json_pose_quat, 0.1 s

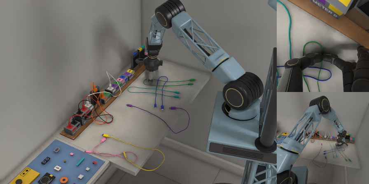R 613 -530 829, 7 -8 -99, 17 -98 9, 0, tips 0 -11 157, 30 112 167, 0 7 161, -30 111 168. Base. Camera 116 1435 2290, 22 -76 -61, -96 -27 -2
{"arm": {"position": [0.613, -0.530, 0.829], "rotation": [0.041, 0.995, 0.087, 0.032], "gripper": 0.000, "thumb": [0.000, -0.011, 0.157], "index": [0.030, 0.112, 0.167], "middle": [0.000, 0.007, 0.161], "ring": [-0.030, 0.111, 0.168]}, "base": [0.000, 0.000, 0.000]}

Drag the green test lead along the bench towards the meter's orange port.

{"arm": {"position": [0.605, -0.546, 0.838], "rotation": [0.042, 0.998, 0.043, 0.030], "thumb": [0.000, 0.002, 0.149], "index": [0.030, 0.104, 0.172], "middle": [0.000, -0.016, 0.144], "ring": [-0.030, 0.103, 0.173]}}
